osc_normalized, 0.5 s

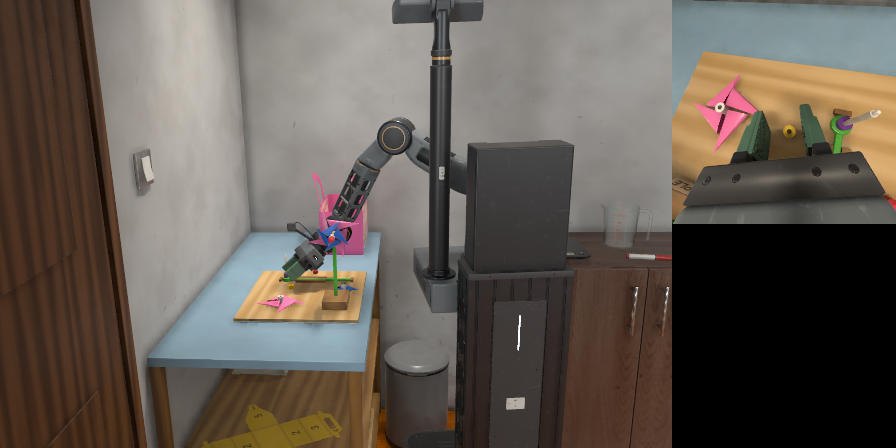R 175 567 67, -17 77 -61, 97 23 1, 39. Base. Camera -1595 466 700, 96 -2 -27, -3 -100 -3

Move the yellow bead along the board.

[0.006, 0.009, -0.169, 0.000, 0.000, 0.000, 0.37, 0.000, 0.000, 0.000]
